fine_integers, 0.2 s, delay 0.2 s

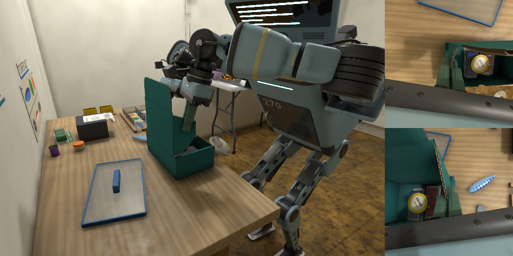R 618 -115 143, 61 13 -78, 22 -97 1, 2. L 626 98 163, 27 -5 -96, -21 -98 0, 2. Base. Camera 883 580 390, -46 -80 -39, -87 50 -1
61761,-11523,14293,-28817,-3298,-10180,234,62645,9758,16320,30685,-3311,4248,235,0,0,0

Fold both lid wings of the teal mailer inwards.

60780,-9968,13574,-28990,41,-12281,0,61261,8450,15595,30662,213,6300,42,0,-5,0
